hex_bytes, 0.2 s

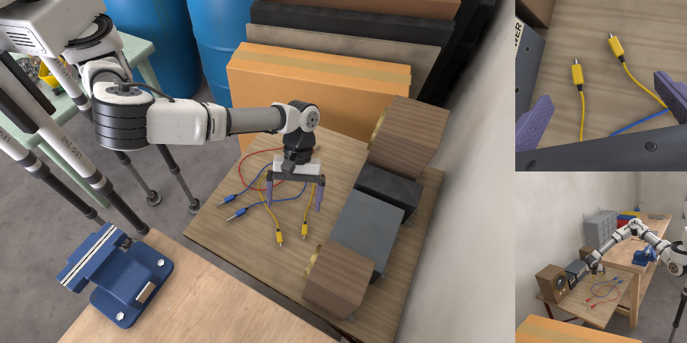R 49 664 351, -8 84 -53, -99 -1 13, 110. Camera 735, -5 82 56, 100 6 0

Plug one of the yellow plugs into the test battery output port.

81B7CC84C8008008005D1
